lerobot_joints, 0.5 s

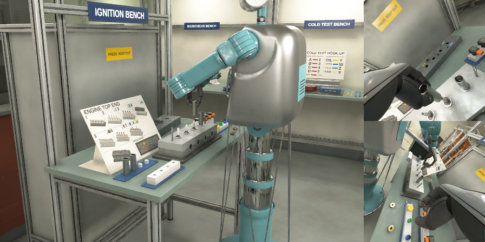R joints -36 56 45 122 97 -82 -52, 268 -400 264, 0 0 -100, 50 87 0, 22, tips 15 28 124, 24 65 126, 7 66 125. L joints 58 10 -84 117 21 -107 90, 364 -23 221, 0 0 -100, -100 1 0, 17, tips 15 -29 124, 24 -61 126, 6 -60 125. Torso joints 450. Base. Camera -393 1513 572, 46 -85 -25, -88 -48 0
{"right_j1.pos": -35.7, "right_j2.pos": 55.6, "right_j3.pos": 45.0, "right_j4.pos": 122.4, "right_j5.pos": 97.3, "right_j6.pos": -82.3, "right_j7.pos": -51.9, "right_grip.pos": 23, "right_thumb_x.pos": 14.6, "right_thumb_y.pos": 28.2, "right_thumb_z.pos": 124.2, "right_index_x.pos": 23.5, "right_index_y.pos": 65.0, "right_index_z.pos": 125.7, "right_middle_x.pos": 6.5, "right_middle_y.pos": 65.7, "right_middle_z.pos": 124.9, "left_j1.pos": 58.1, "left_j2.pos": 10.3, "left_j3.pos": -83.7, "left_j4.pos": 116.7, "left_j5.pos": 21.0, "left_j6.pos": -107.2, "left_j7.pos": 89.7, "left_grip.pos": 18, "left_thumb_x.pos": 14.7, "left_thumb_y.pos": -28.5, "left_thumb_z.pos": 124.2, "left_index_x.pos": 24.4, "left_index_y.pos": -60.9, "left_index_z.pos": 126.2, "left_middle_x.pos": 6.1, "left_middle_y.pos": -60.1, "left_middle_z.pos": 124.9, "t1.pos": 450.5, "forward.pos": 0.0, "left.pos": 0.0, "turn_left.pos": 0.0}

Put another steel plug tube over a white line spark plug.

{"right_j1.pos": -35.7, "right_j2.pos": 55.6, "right_j3.pos": 45.0, "right_j4.pos": 122.3, "right_j5.pos": 97.4, "right_j6.pos": -82.3, "right_j7.pos": -52.0, "right_grip.pos": 23, "right_thumb_x.pos": 14.3, "right_thumb_y.pos": 28.5, "right_thumb_z.pos": 124.8, "right_index_x.pos": 23.5, "right_index_y.pos": 65.0, "right_index_z.pos": 125.7, "right_middle_x.pos": 6.7, "right_middle_y.pos": 66.2, "right_middle_z.pos": 125.1, "left_j1.pos": 55.6, "left_j2.pos": 12.0, "left_j3.pos": -86.0, "left_j4.pos": 115.5, "left_j5.pos": 16.9, "left_j6.pos": -102.6, "left_j7.pos": 90.8, "left_grip.pos": 2, "left_thumb_x.pos": 17.5, "left_thumb_y.pos": -45.4, "left_thumb_z.pos": 119.2, "left_index_x.pos": 22.6, "left_index_y.pos": -50.4, "left_index_z.pos": 123.0, "left_middle_x.pos": 5.5, "left_middle_y.pos": -54.2, "left_middle_z.pos": 122.1, "t1.pos": 450.5, "forward.pos": -0.1, "left.pos": 0.0, "turn_left.pos": 0.0}
